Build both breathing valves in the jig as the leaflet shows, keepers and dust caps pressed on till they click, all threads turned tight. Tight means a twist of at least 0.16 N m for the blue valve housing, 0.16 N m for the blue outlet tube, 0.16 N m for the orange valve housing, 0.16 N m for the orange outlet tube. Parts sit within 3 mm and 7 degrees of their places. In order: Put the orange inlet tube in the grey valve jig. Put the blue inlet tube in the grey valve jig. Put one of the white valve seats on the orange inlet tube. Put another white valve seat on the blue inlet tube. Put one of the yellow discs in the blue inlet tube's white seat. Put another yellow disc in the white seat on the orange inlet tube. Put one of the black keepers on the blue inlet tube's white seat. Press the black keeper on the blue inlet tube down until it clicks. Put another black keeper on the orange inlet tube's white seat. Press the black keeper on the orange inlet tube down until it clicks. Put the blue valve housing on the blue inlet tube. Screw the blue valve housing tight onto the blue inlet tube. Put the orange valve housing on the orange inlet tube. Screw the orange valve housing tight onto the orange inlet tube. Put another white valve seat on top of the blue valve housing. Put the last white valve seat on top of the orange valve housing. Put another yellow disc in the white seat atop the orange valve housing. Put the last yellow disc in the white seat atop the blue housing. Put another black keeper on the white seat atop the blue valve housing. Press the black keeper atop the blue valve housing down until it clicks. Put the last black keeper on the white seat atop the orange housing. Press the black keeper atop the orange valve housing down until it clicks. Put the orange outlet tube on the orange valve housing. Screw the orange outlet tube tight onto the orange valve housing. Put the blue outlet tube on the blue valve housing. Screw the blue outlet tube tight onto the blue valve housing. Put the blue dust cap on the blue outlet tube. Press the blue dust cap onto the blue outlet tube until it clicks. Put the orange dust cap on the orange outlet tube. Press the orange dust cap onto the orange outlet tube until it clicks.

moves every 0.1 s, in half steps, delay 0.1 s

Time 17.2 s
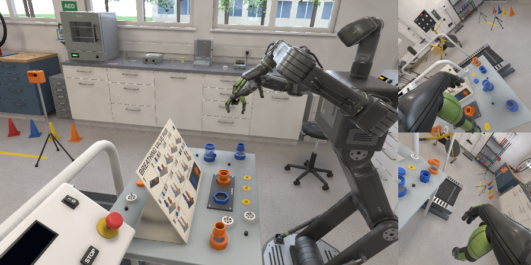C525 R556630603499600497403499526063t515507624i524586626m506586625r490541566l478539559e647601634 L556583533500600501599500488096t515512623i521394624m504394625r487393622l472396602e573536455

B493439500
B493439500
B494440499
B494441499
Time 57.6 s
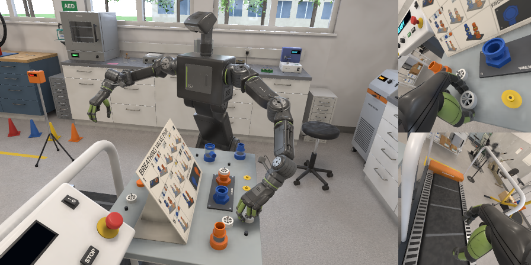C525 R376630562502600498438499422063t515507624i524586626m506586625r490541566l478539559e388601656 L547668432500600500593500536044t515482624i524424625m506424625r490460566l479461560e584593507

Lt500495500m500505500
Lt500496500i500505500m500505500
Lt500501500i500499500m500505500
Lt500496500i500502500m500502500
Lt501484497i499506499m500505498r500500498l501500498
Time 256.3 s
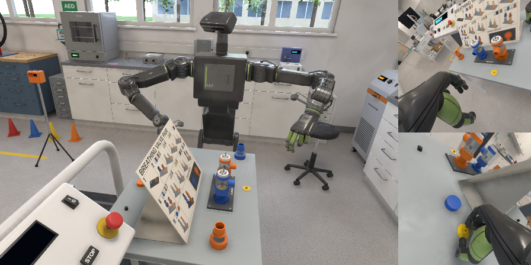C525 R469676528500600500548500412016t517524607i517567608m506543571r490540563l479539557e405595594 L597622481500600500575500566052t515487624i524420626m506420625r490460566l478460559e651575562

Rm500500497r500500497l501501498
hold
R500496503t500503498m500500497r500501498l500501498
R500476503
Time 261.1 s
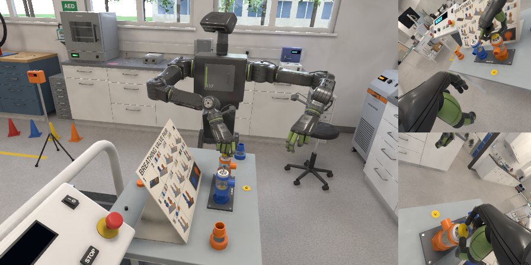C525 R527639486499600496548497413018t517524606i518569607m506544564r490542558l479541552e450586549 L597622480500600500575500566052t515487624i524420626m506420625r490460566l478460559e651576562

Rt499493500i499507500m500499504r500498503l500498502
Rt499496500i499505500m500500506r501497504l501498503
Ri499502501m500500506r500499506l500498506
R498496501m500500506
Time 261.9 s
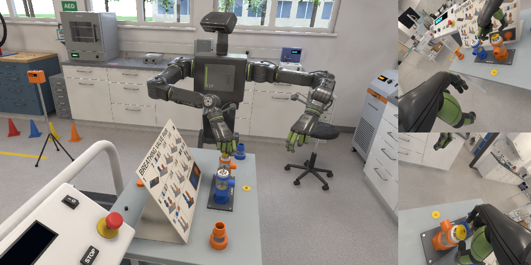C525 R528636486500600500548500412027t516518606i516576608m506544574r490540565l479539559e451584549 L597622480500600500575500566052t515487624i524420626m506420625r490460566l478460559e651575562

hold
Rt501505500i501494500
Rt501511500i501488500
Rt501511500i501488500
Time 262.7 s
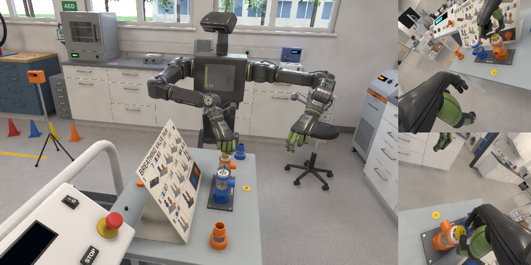C525 R528636486500600500548500412008t517530606i518564608m506544574r490540566l479539560e451584549 L597622480500600500575500566052t515487624i524420626m506420625r490460566l478460559e651575562

Rt500499500i500499500m500500501r500499500l500501500
Rt500500499i500498499m500500501r500499500
Rt500505499i500497499m500500498r500500498l500500498
Rt500501500i500499500m500501500r500501500l500499500
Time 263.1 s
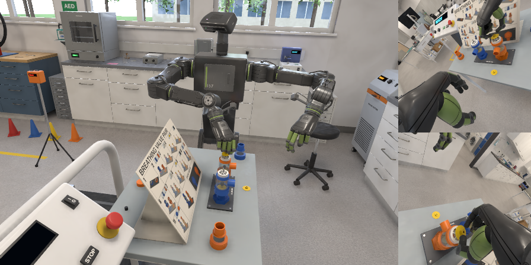C525 R528636486500600500548500412007t517530606i518561607m506543574r490540565l479540559e451584549 L597622480500600500575500566052t515487624i524420626m506420625r490460566l478460559e651575562

R498504501t500502499i500498499m500500499r500501499l500500499
R498510501t500501501i500502501m500500502r500500501l500500501
R498512504r500500501
R498510504t500500501m500500501
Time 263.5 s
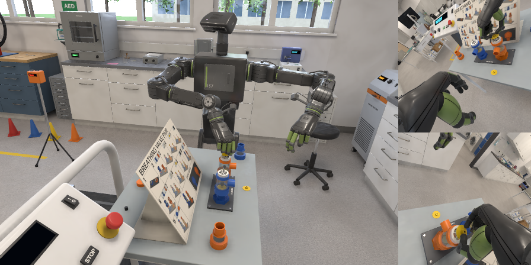C525 R528638486500600500548500412005t517532606i518561608m506543574r490540565l478539559e451585549 L597622480500600500575500566052t515487624i524420626m506420625r490460566l478460559e651575562

R497510503
R497516503i499501500
R497520503i499502501
R497524503
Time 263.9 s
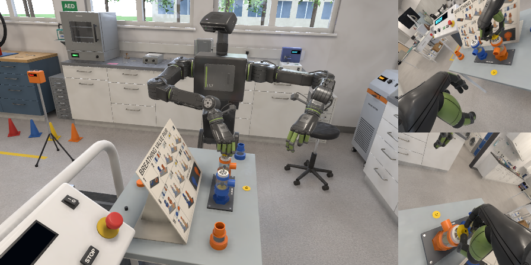C525 R528639486500600499548499412005t517532605i518561606m506543574r490540566l478539559e451585549 L597621481500600500575500566052t515487624i524420626m506420625r490460566l478460559e651575562

R497530503t500498502
R498534504i499503503
R497536505t501497503
R495538504
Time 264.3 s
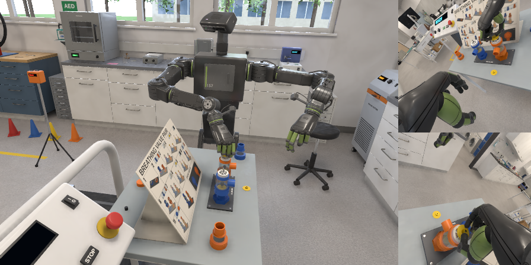C525 R528640486501600498548498413004t517533604i518561606m506543574r490540566l478539559e452587549 L597622481500600500575500566052t515487624i524420626m506420625r490460566l478460559e650576562

R495534504t501497504i499504504
Rt501497505
Rt501496505i499505505
Ri498505505
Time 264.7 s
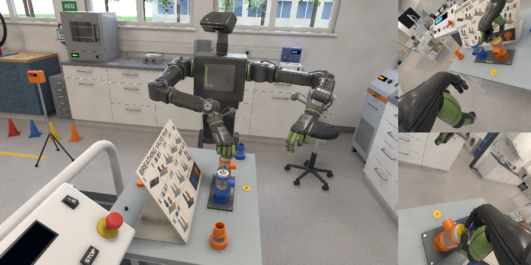C525 R528642486501600499548498413004t517533605i518561606m506543574r490540566l478539559e452587549 L597622481500600500575500566052t515487624i524420626m506420625r490460566l478460559e650576562

Ri498506505
Rt501495505
Ri498507505
R497530505
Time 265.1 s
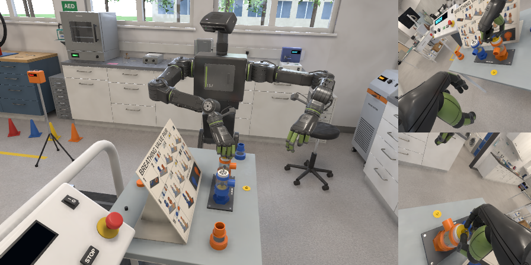C525 R528642486501600499548498413005t518532606i518562608m506543574r490540566l478539559e452587549 L597622481500600500575500566052t515487624i524420626m506420625r490460566l478460559e650576562

R497534505t500495504
R495538507
R494542505i498506504
hold
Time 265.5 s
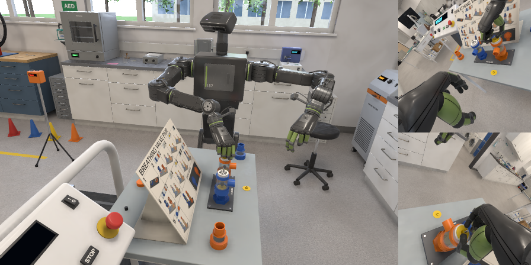C525 R528642486501600498548497413006t518532606i518562607m506543574r490540566l478539559e452588549 L597621481500600500575500566052t515487624i524420626m506420625r490460566l478460559e650575562

R494542505t500495505
hold
Ri498507505
hold
hold
R494544505
hold
Rt500494506
hold
hold
hold
Rt499494506i498508506
hold
R494546505
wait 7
R494534505i498509506
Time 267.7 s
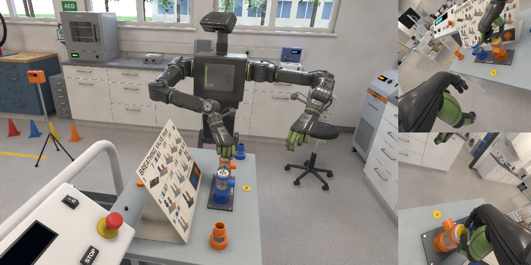C525 R528642486501600498548497412006t518532606i518562607m506543574r490540566l478539559e452588549 L597621481500600500575500566052t515487624i524420626m506420625r490460566l478460559e650576562

R494524505
R495514504t499493505
R494506505
R495498507t500494503i499504502
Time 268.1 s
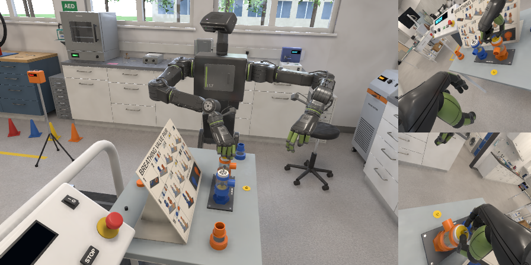C525 R528641486500600499548499413011t517531608i516570613m506543574r490540566l478539559e452587549 L597622480500600500575500567052t515487624i524420626m506420625r490460566l478460559e650576562

R495488507501500502500i501495497
R497488505t500495502i501493496
Rt500501499i501494496
Rt500503498
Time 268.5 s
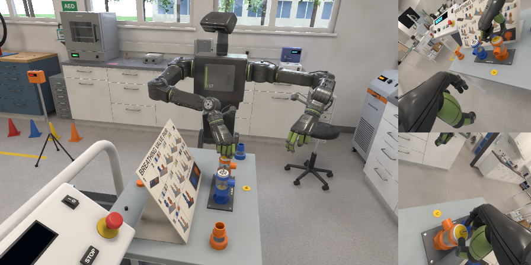C525 R528640486500600500548500412013t517525610i517564609m506543574r490540566l478539559e452586549 L597622480500600500575500566052t515487624i524420626m506420625r490460566l478460559e651575562

Rt500504497
hold
R497494503t500502499
R498486504t500501499
R498478504t500502499
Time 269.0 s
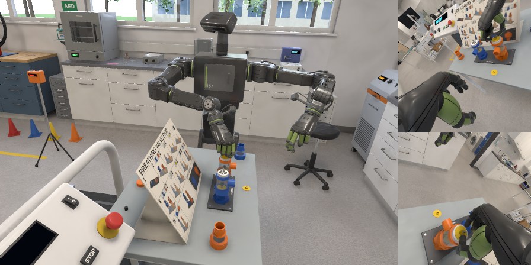C525 R527639486500600500548500412009t517530608i518563608m506543574r490540566l478539559e451585549 L597622480500600500575500566052t515487624i524420626m506420625r490460566l478460559e651575562

R498478501
R498482501
hold
R498496504
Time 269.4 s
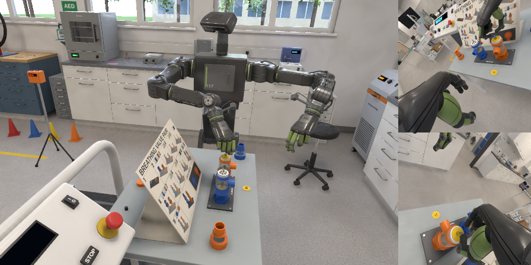C525 R528635486500600500548500412007t517531607i518563608m506543574r490540566l478539559e451583549 L597622480500600500575500566052t515487624i524420626m506420625r490460566l478460559e651575562

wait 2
Li499499500
Lt500504501i498494501m500508497
Lt500513501i496485501m499525483
Lt500521500i494479499m499534464
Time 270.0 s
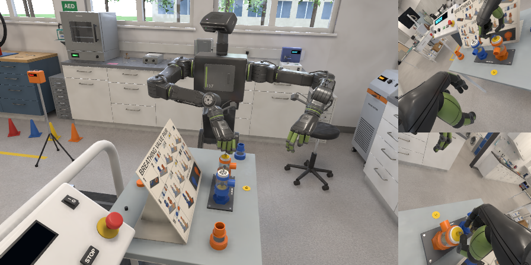C525 R528635486500600500548500412007t517531607i518563608m506543574r490540566l478539559e451583549 L597622480500600500575500566054t515489625i523416626m506425623r490460566l478460559e651575562

Lt500520498i493482497m500525457
Lt500513498m501511468
Lm501501487
Lm501501495
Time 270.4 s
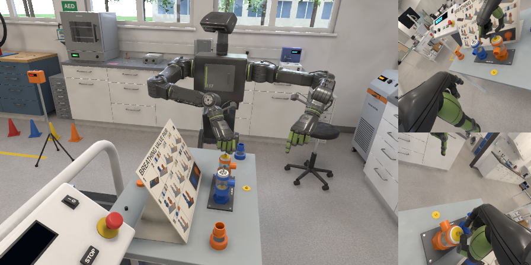C525 R528636486500600500548500412007t517531607i518563608m506543574r490540566l478539559e451583549 L597622480500600500575500566070t515511623i515395624m506456578r490460566l478460559e651575562

Li500499500
hold
Lm500500499
hold
R492488509500502500500 L487504500t500485501i500512502
R479468525500504500500 L467514498500498500500t500484500
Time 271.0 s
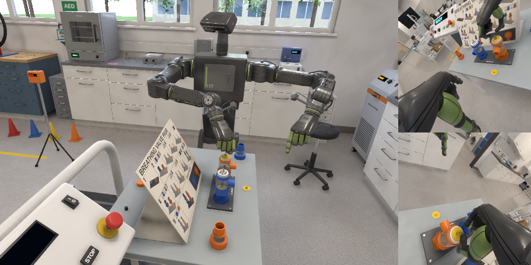C525 R527635486500600500548500412007t517531607i518563608m506543574r490540566l478539559e450583549 L597622480500600500575500567071t515512623i515395624m506456575r490460566l478460559e650576562

R462456542500508500500 L448532496t500486498i500513501
R444458558500510500500 L432556493500496500500t500491493i500511492
R435462569500512500500 L424574492t501489485i500511488
R433462573500514500500 L423580491499496498500t501490485i501511483
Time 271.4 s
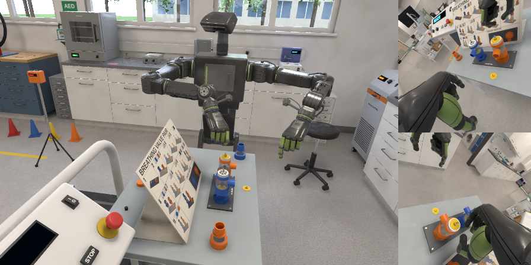C525 R518627496500600500543500410007t517531607i518563608m506543574r490540566l478539559e437578554 L585632479500600501573500568042t515492620i515414622m506456574r490460566l478460559e645579555

R434462574500514500500 L424580490499494498500t500495495i500504496e456526456
R436462573500512500500e440490547 L426578491t499493498i500507498m500500498r500500498l501500499e453524456
R437462572502512499500e438490548 L426578491498496501500t499500500i499500499m499500500r499500500l501500500
R437464572503512500500 L427578490497496500500t500494498i501507496m500500498r500500499l500500499
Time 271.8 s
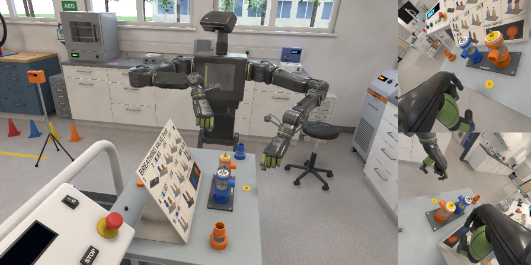C525 R504619511500600499533499406007t517531607i518563608m506543574r490540566l478539559e423575564 L568650476500600501571499570028t515482610i515423613m506456574r490460565l479461559e635585545

R444464561501510502500 L436562491497496500500t501489497i502511495m500500497r500500497l500500497
R460478546501508502500 L452550495t501485496i502514494
R476486527 L470528498t501504498i500495499m500500502r500500502l500500501
R490492513502502499500 L488510502r500500502l500500502
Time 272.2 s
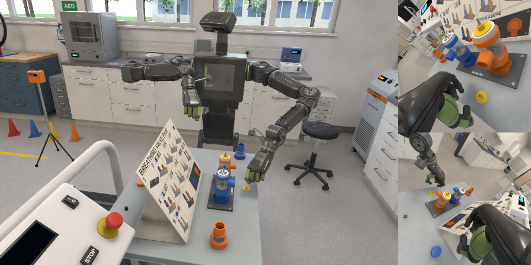C525 R494613523500600499527499404007t517531607i518563608m506543574r490540566l478539559e415572572 L556663474500600500569500572010t516471606i518435606m506456571r490460562l479460556e626591540

Lr500500502
L501498502r500500501l500500501
hold
hold
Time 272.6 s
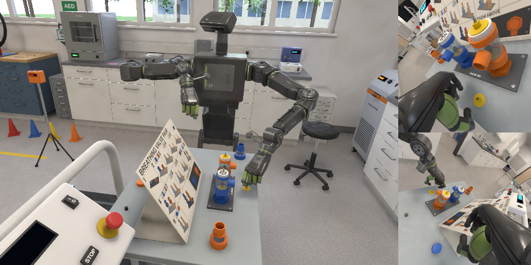C525 R493613524500600500526500403007t517531607i518563608m506543574r490540566l478539559e415572573 L555664474500600500569500572027t516482606i516424608m506456574r490460565l478461559e626591540

L492510509
L485524517t500498500i500503500
L487532519i500503499m500500499
L492532512500498500500t500498500i500502500m500500501
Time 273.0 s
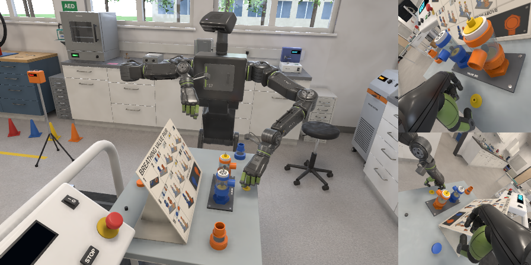C525 R493613524500600500526500403007t517531607i518563608m506543574r490540566l478539559e415572573 L553668476500600500569500572026t516481606i516425608m506456574r490460566l478461559e624594540

L495530507t500498500i500502500m500500499
L498524504t500499500i500500501m500500501
L500514503t500499499i500503499m500500499
Lt500501500i500499500m500500501
